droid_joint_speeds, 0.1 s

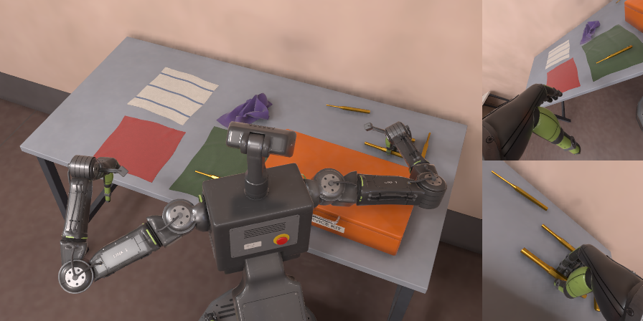R joints 119 106 -127 100 55 -54 46, 361 -619 15, 1 0 -100, 78 -63 1, 11, tips 16 33 124, 21 58 126, 4 58 125, -13 56 122, -28 55 109. L joints 121 111 -80 129 106 -89 1, 269 400 232, 0 0 -100, -94 35 0, 96, tips 15 12 123, 21 -106 124, 4 -106 125, -13 -107 122, -28 -104 102. Torso joints 338. Base. Camera -917 248 1562, 66 -15 -74, -24 -97 -2

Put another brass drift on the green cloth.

[0.00, 0.01, 0.10, 0.03, 0.04, -0.09, -0.04, 1.00, 0.000, 0.000, 0.000, 0.000, 0.000, 0.000, 0.000, 0.000, 0.000, 0.000, 0.000, 0.000, 0.000, 0.000, 0.000, 0.00, 0.00, 0.00, 0.00, 0.00, 0.00, 0.00, 0.00, 0.000, 0.000, 0.000, 0.000, 0.000, 0.000, 0.000, 0.000, 0.000, 0.000, 0.000, 0.000, 0.000, 0.000, 0.000, 0.000, 0.000, 0.000, 0.00]
